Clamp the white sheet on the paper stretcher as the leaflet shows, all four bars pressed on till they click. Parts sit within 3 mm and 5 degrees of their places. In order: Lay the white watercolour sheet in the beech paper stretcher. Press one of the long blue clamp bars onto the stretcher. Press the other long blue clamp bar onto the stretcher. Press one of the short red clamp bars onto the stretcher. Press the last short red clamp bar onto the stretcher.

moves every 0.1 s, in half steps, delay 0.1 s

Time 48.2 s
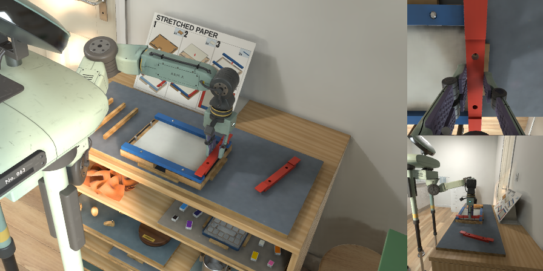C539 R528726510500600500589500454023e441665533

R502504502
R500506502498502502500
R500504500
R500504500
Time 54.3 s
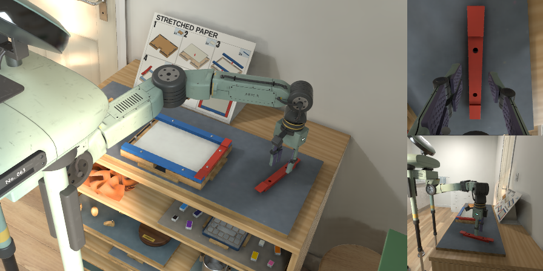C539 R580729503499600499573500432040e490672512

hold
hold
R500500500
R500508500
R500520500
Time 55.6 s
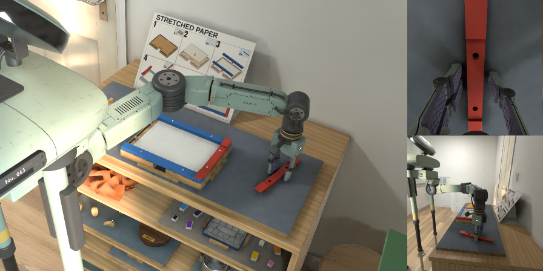C539 R580737503500600500573500432040e490676513

hold
hold
hold
hold
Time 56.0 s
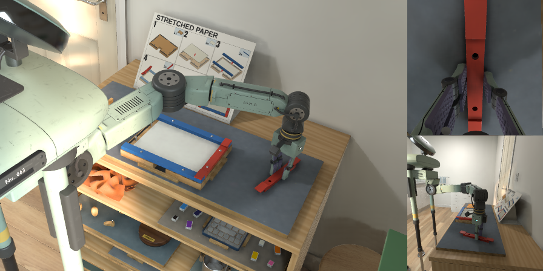C539 R580737503500600500573500432024e490676513

hold
hold
hold
hold
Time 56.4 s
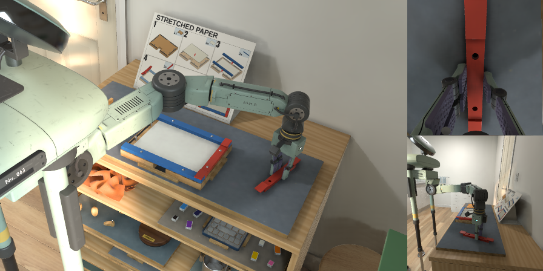C539 R580737503500600500573500432023e490676513

R500484500
R498462502e498476498
R486434506e488460504
R468422511500498500500e472456515
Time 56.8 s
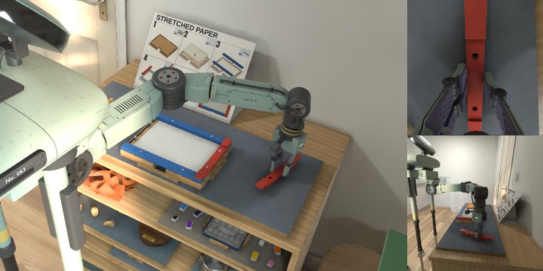C539 R580731503500600500573500432023e490674513

R435444522500496500500e443468539
R405476534500492502500e410480558
R389498539498492502500e398488561
R389500539498492502500e397490553
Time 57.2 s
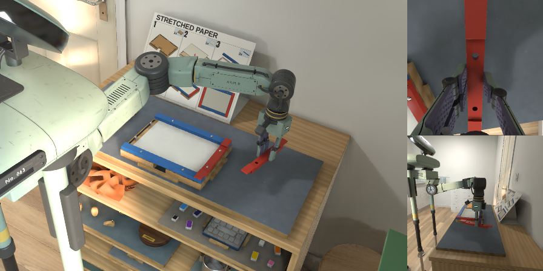C539 R564722508501600501576500435023e478667520

R391500537498492502500e395494545
R389502539498492502500e393492537
R387502539498492502500
R389500537500494502500
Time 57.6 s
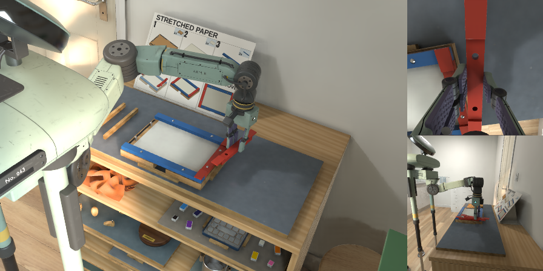C539 R541722516501600500579500439023e455665530

R389500539500492502500e390498515
R389500539498492502500e390496507
R387502541498492502500e386500501
R387502539500492502500e386502493
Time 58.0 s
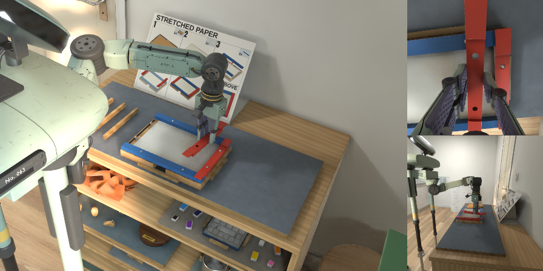C539 R518722524501600500582500443023e431664534

R387500539500492502500e386508487
R387500539498492502500e389508479
R391500539498492502500e395508473
R389502539500492502500e395506465
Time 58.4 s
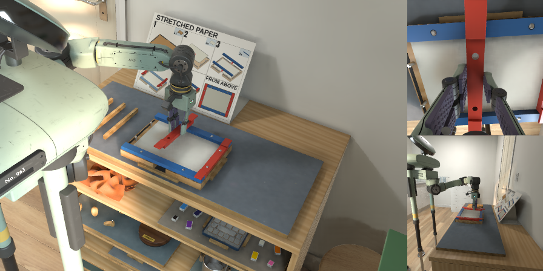C539 R495722532500600500586500448023e408666531

R391500539500492500500e403512461
R399502535500494500500e413514460
R427512526500496502500e439514470
R460520513500498502500e468508483
